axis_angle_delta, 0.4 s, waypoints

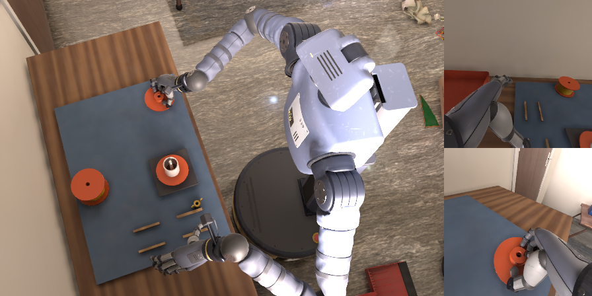R 516 -318 812, 40 22 -89, 48 -87 0, 31, tips 17 15 107, 16 79 108, 6 44 74, -10 40 66, -21 39 60. L 506 249 1002, 29 -54 -79, -88 -47 0, 96, tips 15 36 106, 21 -130 107, 4 -130 108, -13 -130 105, -30 -124 85. Base. Camera 430 505 2355, -7 -36 -93, -99 16 1

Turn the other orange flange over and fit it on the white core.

right position: -0.1 0.0 -0.3; rotation: -0.64 0.76 -0.09 0.2; gripper: 2.0; thumb: 0.0 0.7 -0.1; index: 0.1 -0.7 0.0; middle: 0.0 0.0 0.0; ring: 0.0 0.0 0.0; little: 0.0 0.0 0.0
left position: 0.0 0.0 0.0; thumb: 0.0 -0.6 0.6; index: 0.0 0.7 0.6; middle: 0.0 0.6 0.6; ring: 0.0 0.6 0.5; little: 0.1 0.4 0.5
base: 0.0 0.0 0.0
